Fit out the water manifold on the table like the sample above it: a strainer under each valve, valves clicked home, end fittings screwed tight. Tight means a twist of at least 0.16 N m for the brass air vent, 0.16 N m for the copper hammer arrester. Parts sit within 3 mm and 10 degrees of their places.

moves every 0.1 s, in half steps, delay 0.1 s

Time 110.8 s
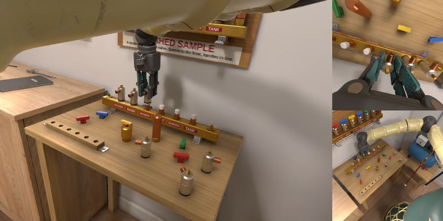C524 R489562426506599510412500548027e536480313

R498514499
hold
R500502500
hold
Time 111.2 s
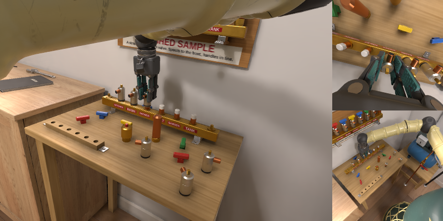C524 R489564425506599510412500548027e537481313

hold
R500506500e504512498
R498514499
R498518499
R498516499
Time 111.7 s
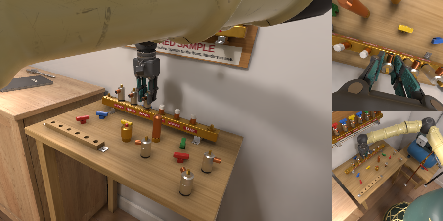C524 R489566425506599510412500548027e537483313

R498512499
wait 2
R496502499
R496496499
R496494499
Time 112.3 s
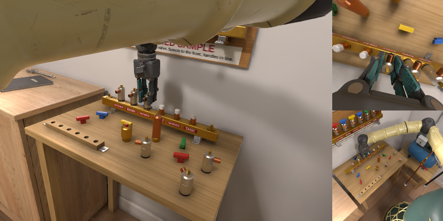C524 R490566425506599511412500548026e537483313

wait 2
R496496499
R496498499500500500515
R496498499500500500514
hold
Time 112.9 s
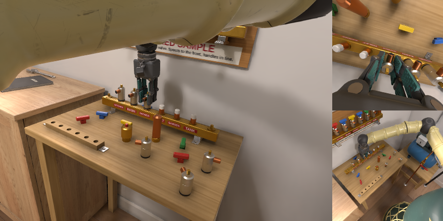C524 R489566425506599511412500548041e537483313

R500500500
R500498500
R500488500
R500472500
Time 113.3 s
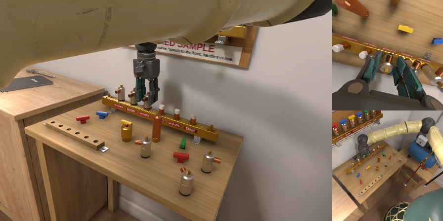C524 R489565425506599511412500548041e537482313

R500452503
R501442508498498499500
R500452518497494495500
R501472527495488488500
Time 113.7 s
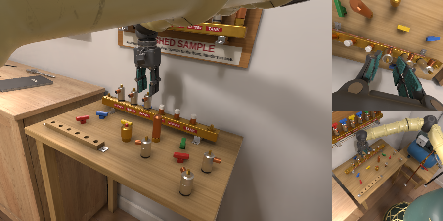C524 R489554428509599510411503545041e535477314

R502490531491474471500
R501500533488458456500
R499506536492442448500
R499516536495430451487
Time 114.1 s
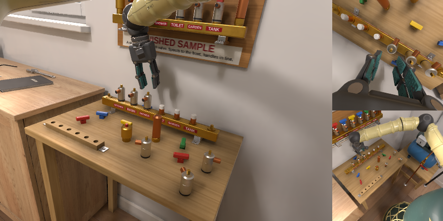C524 R490554435533594510407531517041e523470325

R499526536497420461500
R497532537495414475500
R494538532487416491500e505500494
R494542529479420503500e508506494
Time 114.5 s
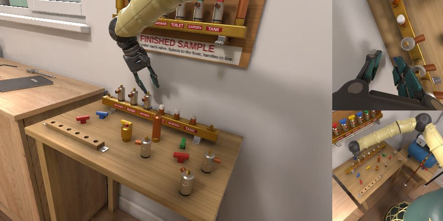C524 R489561442539588528422548460028e520468327

R494540526474428509500e512532502
R495542525465438510500e504556517
R496546523460444510500
R493544520462456507500
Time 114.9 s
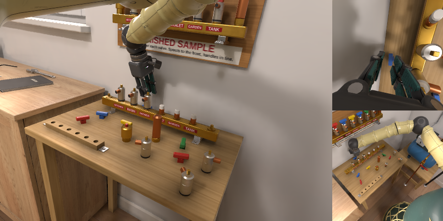C524 R488572449519597516454523414028e520478331

R494538516471470504500
R496528507483484501500
R500516503
R501508498
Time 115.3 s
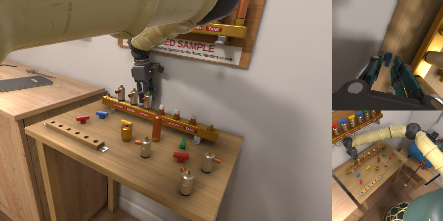C524 R487577450516598507463513408028e515486336

R501504498
R500502500
hold
hold
R498502499
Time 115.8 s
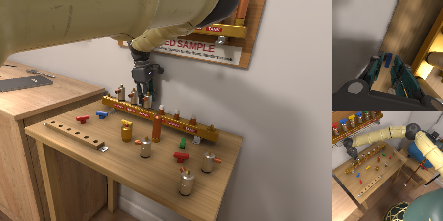C524 R487577450516598508463513408028e515486337

R498512499
R499524502500502500500
R499526502
R500522500500500500479
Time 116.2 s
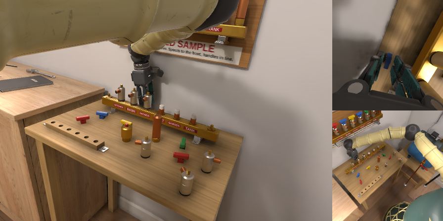C524 R487582450517598507462513408028e515489337

R498512499
R498504499
hold
R500498500
R500486500503500500500
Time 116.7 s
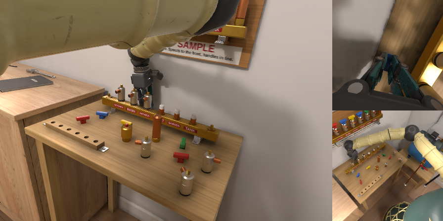C524 R487583450517598507462513408014e515489337

R498468499507500498500
R492442491515500492500
R484420481524502487500
R473402467523502488500
